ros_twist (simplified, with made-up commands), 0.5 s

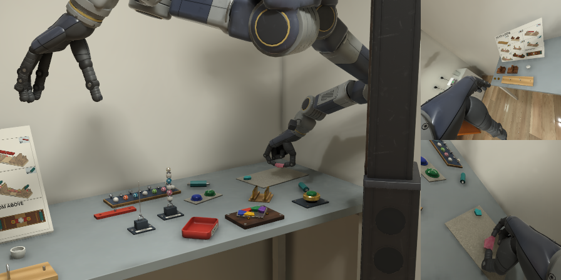R 216 -579 41, 0 0 -100, 95 -31 0, 17, tips 17 24 107, 17 68 108, 6 44 65, -10 42 57, -22 41 52. L 423 395 440, 0 0 -100, -100 0 0, 96, tips 15 12 123, 21 -106 124, 4 -106 125, -13 -107 122, -28 -104 102. Base. Camera -77 1244 586, 27 -93 -24, -96 -27 -3

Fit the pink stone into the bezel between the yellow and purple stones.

right_twist: {linear: {x: -0.007, y: 0.195, z: 0.078}, angular: {x: -0.01, y: 0.01, z: -0.66}}
right_gripper: {position: 0.003}
right_thumb: {thumb_x: 0.000, thumb_y: 0.000, thumb_z: 0.000}
right_index: {index_x: 0.000, index_y: 0.000, index_z: 0.000}
right_middle: {middle_x: 0.000, middle_y: 0.000, middle_z: 0.000}
right_ring: {ring_x: 0.000, ring_y: 0.000, ring_z: 0.000}
right_little: {little_x: 0.000, little_y: 0.000, little_z: 0.000}
left_twist: {linear: {x: 0.000, y: 0.001, z: 0.000}, angular: {x: 0.00, y: 0.00, z: 0.00}}
left_gripper: {position: 0.096}
left_thumb: {thumb_x: 0.000, thumb_y: 0.000, thumb_z: 0.000}
left_index: {index_x: 0.000, index_y: 0.000, index_z: 0.000}
left_middle: {middle_x: 0.000, middle_y: 0.000, middle_z: 0.000}
left_ring: {ring_x: 0.000, ring_y: 0.000, ring_z: 0.000}
left_little: {little_x: 0.000, little_y: 0.000, little_z: 0.000}
cmd_vel: {linear: {x: 0.000, y: 0.000}, angular: {z: 0.000}}
